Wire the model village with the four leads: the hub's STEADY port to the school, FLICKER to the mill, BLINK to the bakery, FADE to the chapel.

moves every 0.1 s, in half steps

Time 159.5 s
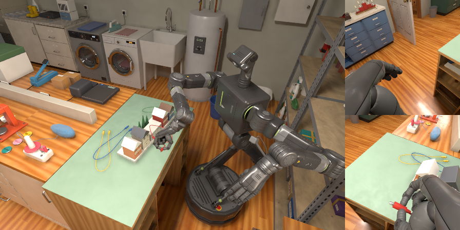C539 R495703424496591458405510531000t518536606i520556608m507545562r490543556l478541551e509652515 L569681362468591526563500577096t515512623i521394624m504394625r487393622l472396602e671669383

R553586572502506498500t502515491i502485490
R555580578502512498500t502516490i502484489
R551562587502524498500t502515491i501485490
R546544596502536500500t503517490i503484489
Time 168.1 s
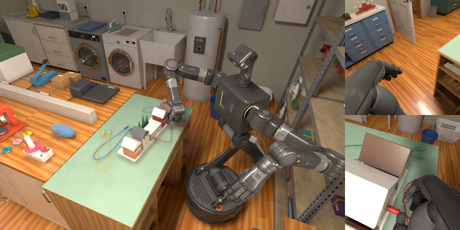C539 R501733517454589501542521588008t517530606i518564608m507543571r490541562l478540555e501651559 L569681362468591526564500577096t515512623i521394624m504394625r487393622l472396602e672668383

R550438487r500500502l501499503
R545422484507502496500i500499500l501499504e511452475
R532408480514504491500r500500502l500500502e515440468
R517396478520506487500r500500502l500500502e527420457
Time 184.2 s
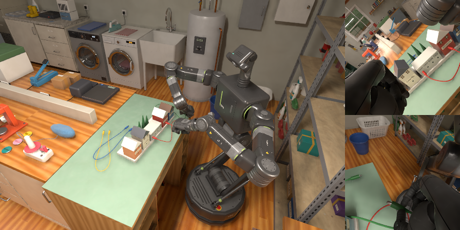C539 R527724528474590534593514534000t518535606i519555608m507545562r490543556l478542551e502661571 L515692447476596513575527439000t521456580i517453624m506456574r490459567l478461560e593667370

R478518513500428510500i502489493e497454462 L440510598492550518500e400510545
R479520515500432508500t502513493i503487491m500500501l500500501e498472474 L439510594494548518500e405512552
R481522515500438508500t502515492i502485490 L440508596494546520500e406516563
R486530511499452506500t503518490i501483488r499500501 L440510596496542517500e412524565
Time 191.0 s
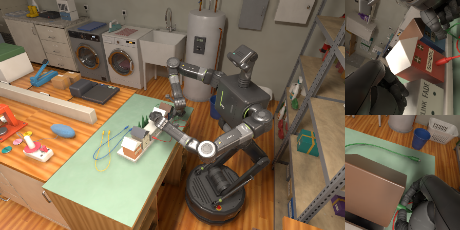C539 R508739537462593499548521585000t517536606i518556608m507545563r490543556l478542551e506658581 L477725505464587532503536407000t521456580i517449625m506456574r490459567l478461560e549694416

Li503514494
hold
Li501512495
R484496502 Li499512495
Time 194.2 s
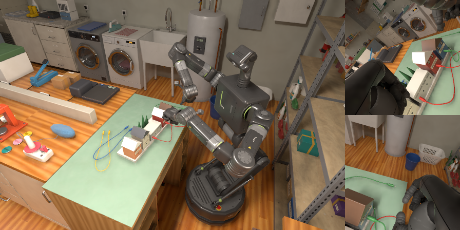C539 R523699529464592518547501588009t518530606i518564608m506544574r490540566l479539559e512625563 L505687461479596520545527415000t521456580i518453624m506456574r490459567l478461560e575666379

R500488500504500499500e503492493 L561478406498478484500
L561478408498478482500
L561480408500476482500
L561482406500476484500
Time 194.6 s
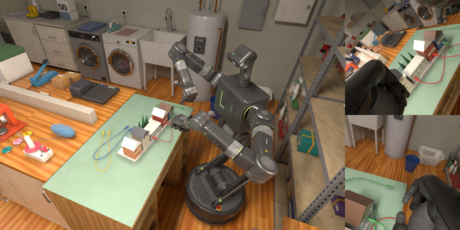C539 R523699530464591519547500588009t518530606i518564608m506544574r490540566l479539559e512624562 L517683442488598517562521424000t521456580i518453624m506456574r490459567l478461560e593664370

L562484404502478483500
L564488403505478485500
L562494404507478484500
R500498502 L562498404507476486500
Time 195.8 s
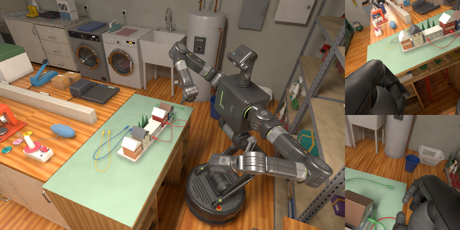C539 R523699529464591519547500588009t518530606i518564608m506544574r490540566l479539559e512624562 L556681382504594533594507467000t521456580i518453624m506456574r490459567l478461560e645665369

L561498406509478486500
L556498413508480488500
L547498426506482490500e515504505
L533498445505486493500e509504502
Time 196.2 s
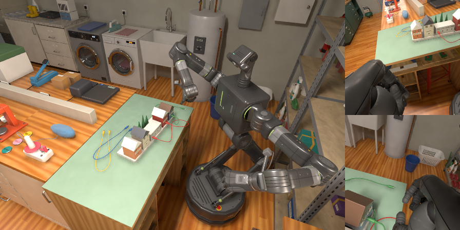C539 R523699529464591519547500588009t518530606i518564608m506544574r490540566l479539559e512624562 L566681366506592539598502479000t521456580i518453624m506456574r490459567l478461560e651665371

L521498466503492493500e502504500
L509498486e502502498
hold
hold
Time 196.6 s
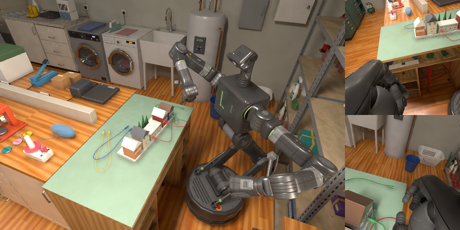C539 R523699530464591519547500588009t518530606i518564608m506544574r490540566l479539559e512624563 L569681362507591540599500483000t521456580i518453624m506456574r490459567l478461560e651666371

hold
hold
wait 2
R497500505 L495498505
R495502505
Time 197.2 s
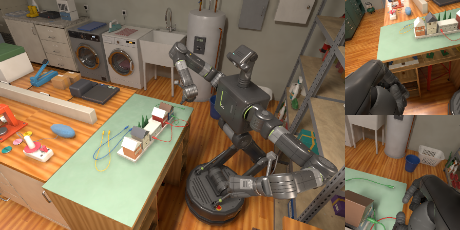C539 R523699530464591519547500588009t518530606i518564608m506544574r490540566l479539559e512624563 L569681362507591540598500483000t521456580i518453624m506456574r490459567l478461560e651666371

hold
R498500502
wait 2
R498498511500508500500t500498500i500501500
R498498519500518500500 L498498502
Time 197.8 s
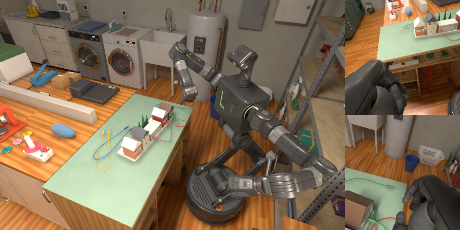C539 R523699530465591520549500587009t518530606i517564608m506544574r490540566l479539559e512625564 L569681362507591540598500483000t521456580i518453624m506456574r490459567l478461560e651666371

R498496529498530500500
R500496535494540501500
R500496527484550504500
R500496510477554505500
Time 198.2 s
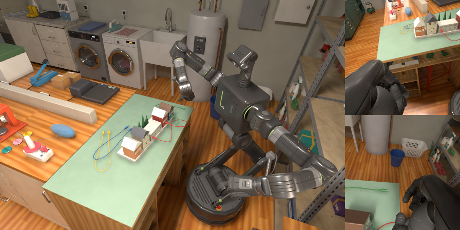C539 R523699536469592524570505571011t518529606i518565608m506544574r490540566l479539559e514626574 L568681362507591540598500483000t521456580i518453624m506456574r490459567l478461560e651666371

R499496496471556507500
R500498490471556507500e522508561
R499498494474560504500e524512562
R499498504478562501500
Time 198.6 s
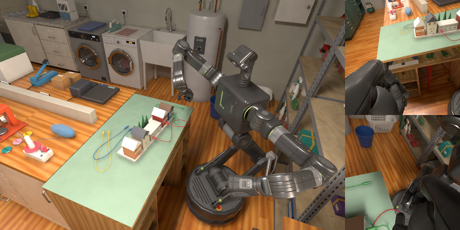C539 R523698534474595517591519536011t518529606i518565608m506544574r490540566l479539559e518629586 L569681362507591540598500483000t521456580i518453624m506456574r490459567l478461560e651666371

R497500515483566498500
R495500522487566497500
R495500524488568494500e529552571
R496498526492566492500
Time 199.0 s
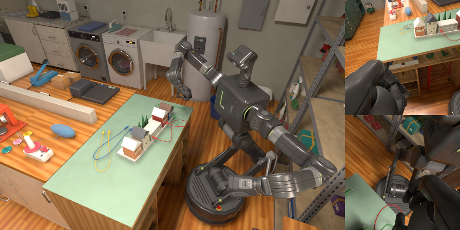C539 R523698538484597518598518489011t518529606i518565608m506544574r490540566l479539559e524636601 L569681362507591540598500483000t521456580i518453624m506456574r490459567l478461560e651666371

R494498528493568489500e536562568
R495500530495568489500e542564566
R495500530495568489500
R493498532497566488500
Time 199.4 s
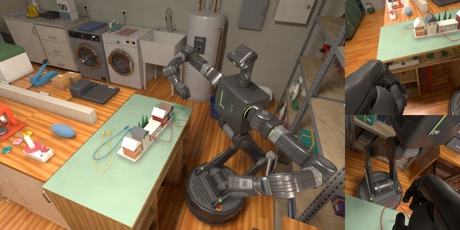C539 R523698542498598518585511449011t518529606i518565608m506544574r490540566l479539559e532649615 L569681362507591540598500483000t521456580i518453624m506456574r490459567l478461560e651665371

R493500534499566486500
R494500536498564484500
R494500538498566482500
R493500541500566482500
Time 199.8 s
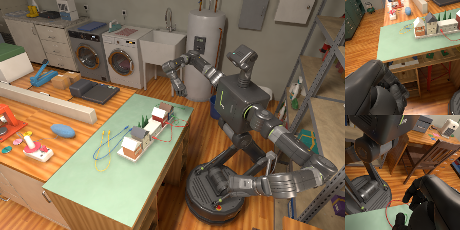C539 R523698550518598512549501413011t518529606i518565608m506544574r490540566l479539559e544662624 L569681362507591540598500483000t521456580i518453624m506456574r490459567l478461560e651665371

R493500543500566482500
R496500544500564482500
R497500548499564480500
R497502548501564479500
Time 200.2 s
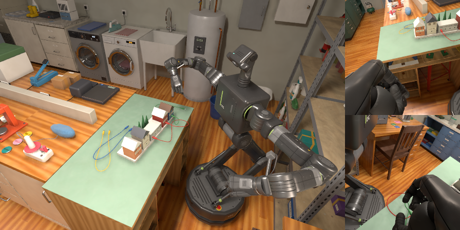C539 R523698559534594499505497400011t518529606i518565608m506544574r490540566l479539559e558676630 L569681362507591540598500483000t521456580i518453624m506456574r490459567l478461560e651665371

R497508548501560479500
R496518546500552482500
R497536542499540486500e557544499
R498554535500526492500e546538496
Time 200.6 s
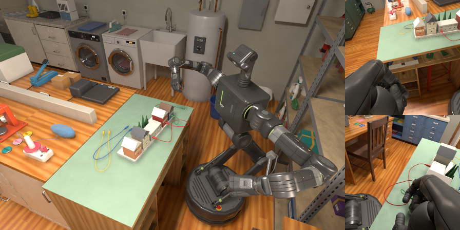C539 R523702567543589484468499405011t518529606i518565608m506544574r490540566l479539559e572686631 L569681362507591540598500483000t521456580i518453624m506456574r490459567l478461560e651665371

R496572530501514496500e542530497
R496584526e534520496
R498592525e528518496
R499592525e524514497
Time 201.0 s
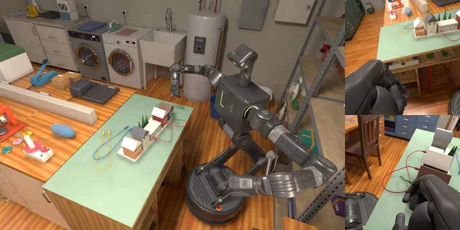C539 R523718573544588482462500408011t518529606i518565608m506544574r490540566l479539559e579691630 L569681362507591540598500483000t521456580i518453624m506456574r490459567l478461560e651665371

R499584523e520512498
R498574519e514510497
R497552515e507508496
R498534509
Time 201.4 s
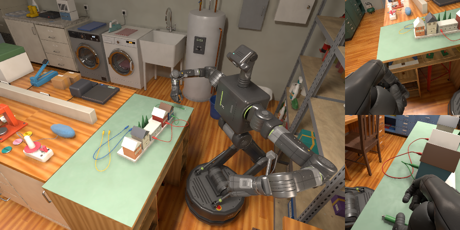C539 R523733577544588482462500408011t518529606i518565608m506544574r490540566l479539559e582693629 L569681362507591540598500483000t521456580i518453624m506456574r490459567l478461560e651666371

R499516504
hold
hold
hold
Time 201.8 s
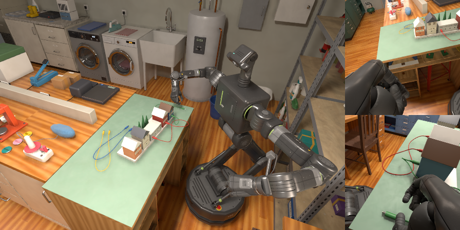C539 R523735578543588482462500408011t518529606i518565608m506544574r490540566l479539559e582693629 L569681362507591540598500483000t521456580i518453624m506456574r490459567l478461560e651665371

hold
hold
R495498497
hold
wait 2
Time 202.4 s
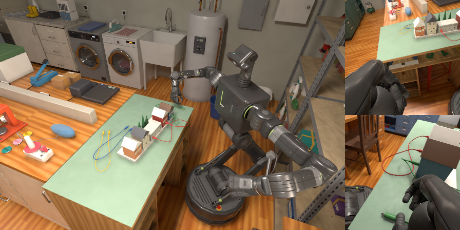C539 R523735577543588482462500408011t518529606i518565608m506544574r490540566l479539559e582693629 L569681362507591540598500483000t521456580i518453624m506456574r490459567l478461560e651665371

R502510500
R506522499
R511536495
R513544495e515516495
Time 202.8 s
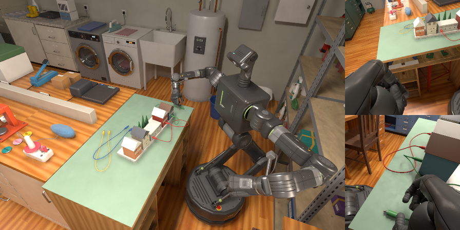C539 R525741577543588482462500408011t518529606i518565608m506544574r490540566l479539559e583693629 L569681362507591540598500483000t521456580i518453624m506456574r490459567l478461560e651665371

R513544495
R509542496500502500500
R505534497
R502526500
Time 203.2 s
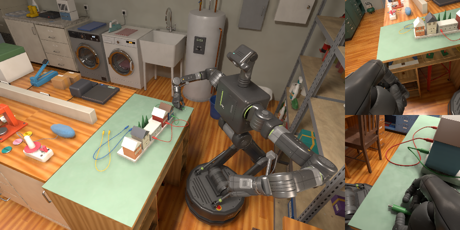C539 R527748576543588482461500408011t518529606i518565608m506544574r490540566l479539559e585695628 L569681362507591540598500483000t521456580i518453624m506456574r490459567l478461560e651666371

R498518500
R498512500
R498506500
hold
hold
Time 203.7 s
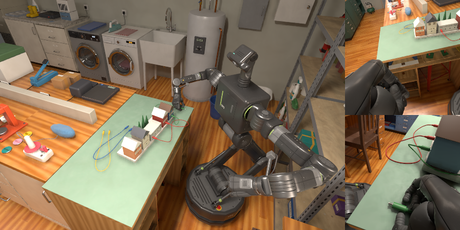C539 R527750576543588482461500408011t518529606i518565608m506544574r490540566l479539559e585695628 L569681362507591540598500483000t521456580i518453624m506456574r490459567l478461560e651665371

Rt499505500i500495500
hold
Rt500504500
Rt500502500i501495500
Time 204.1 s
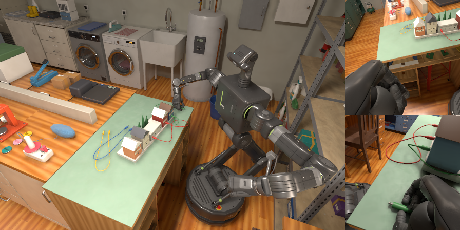C539 R527750576543588482461500408005t518533606i518561608m506544574r490540566l479539559e585695628 L569681362507591540598500483000t521456580i518453624m506456574r490459567l478461560e651666371

Ri501495500
Rt499502500
Rt499500500i499500500
Rt500503498i500497498m500500499r500500499
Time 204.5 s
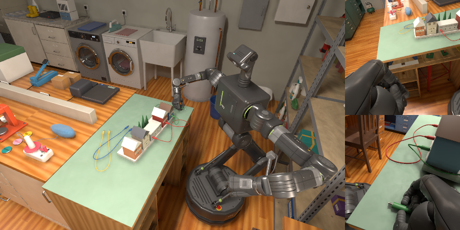C539 R527750576543588482461500408002t518533606i518558608m506544574r490540566l479539559e585695628 L569681362507591540598500483000t521456580i518453624m506456574r490459567l478461560e651666371

Rt500507497i501493496m500500497r500500497l500500497
R498502500t501510495i502490494
Ri502491495m500500497r500500497
Rt501510495i502490495m500500497r500500497l501501498
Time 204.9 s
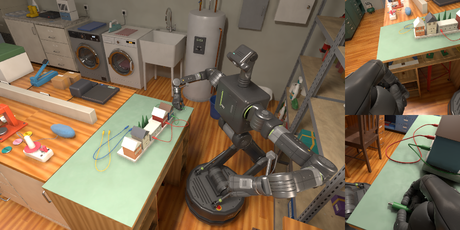C539 R527751576543588482461500408000t518535605i519556607m506544571r490540562l479540556e585695628 L569681362507591540598500483000t521456580i518453624m506456574r490459567l478461560e651666371

Rt501510496m500500497l501501498
Rm500500497r500500497l501501498
Rm500500497l500500498
Rm500500497r500501497l500500498
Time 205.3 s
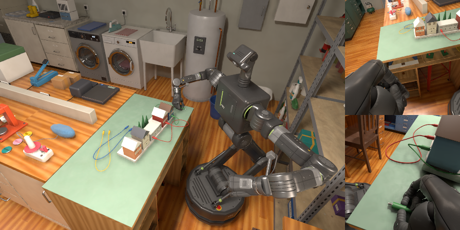C539 R527750576543588482461500408000t518535605i519556607m506544566r490540559l479540553e585695628 L569681362507591540598500483000t521456580i518453624m506456574r490459567l478461560e651666371

hold
Rm500500497r500501498l500501498
hold
R498498500
R498492500m500501499r500501499e504504499
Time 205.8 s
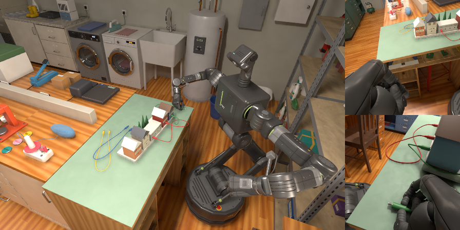C539 R527750576543588482461500408000t518535606i519556607m506544563r490541557l478541551e585695628 L569681362507591540598500483000t521456580i518453624m506456574r490459567l478461560e651666371

R500486498t500509496i501491496e504502499
R500476498t500505498i500495498m500501499e504500499
R498466500t501504498i501496498r499501499e504496501
R498466500t501504498
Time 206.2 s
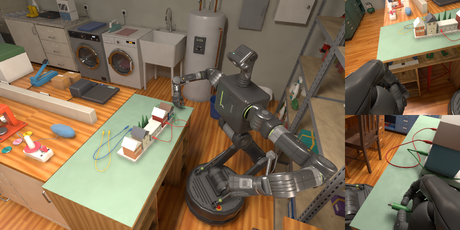C539 R527746576543588482461500408001t518535606i519556608m506545562r490542556l478541551e585695628 L569681362507591540598500483000t521456580i518453624m506456574r490459567l478461560e651666371

R498472500
R498482498
R498490498
hold
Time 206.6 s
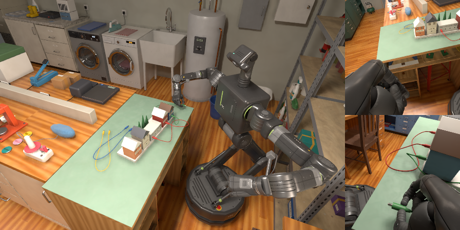C539 R527742576543588482461500408001t518535606i519556608m506545562r490543556l478541551e586694629 L569681362507591540598500483000t521456580i518453624m506456574r490459567l478461560e651666371

hold
R498500500
R500500500t501505498i501494497
R505492495502494500500t501509496i502491495m500500501
R515480486504488501500
R529462475509478504500t501511495i501490494e498492502
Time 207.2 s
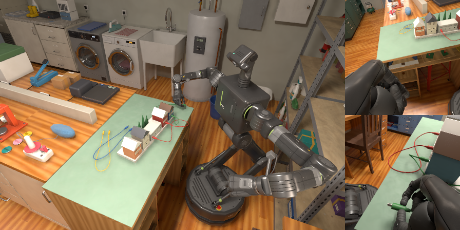C539 R528740575544589485465501406001t518535606i521556608m506545563r490543556l478541551e585693629 L569681363507591540598500483000t521456580i518453624m506456574r490459567l478461560e651666371

R543448462513470505500e493488504
R546440442513460505500t501513494i501488493e466462512
R544438424511452504500t502515492i503486491m500500499e430430518
R532444407507446503500t502517491i503484490e384402512
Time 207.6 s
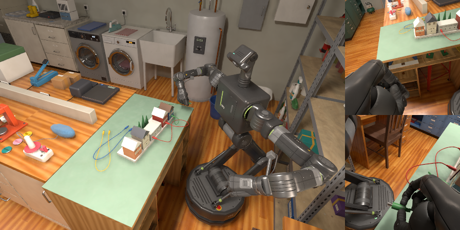C539 R537729565541591504491509401000t518535606i520556608m506545563r490543556l478541551e579686631 L569681362507591540598500483000t521456580i518453624m506456574r490459567l478461560e651666371

R517452396504446499500t502519489i502482488e346400492
R499460389500444498500t503520487i504480486
R483464389500444498500t503521486i504479484
R465466391500444500500
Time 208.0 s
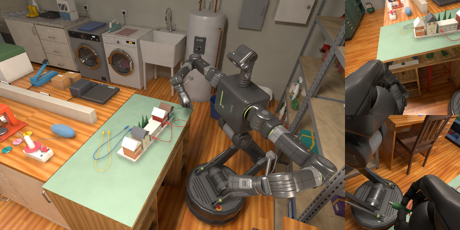C539 R538720544536591522530511405000t518536606i519556608m506545562r490543556l478541551e544666624 L568681362507591540598500483000t521456580i518453624m506456574r490459567l478461560e651666371

R452468390498442500500i505480485e333430368
R446470389498442498500e358446356
R447474391498442498500
R445480394498442500500
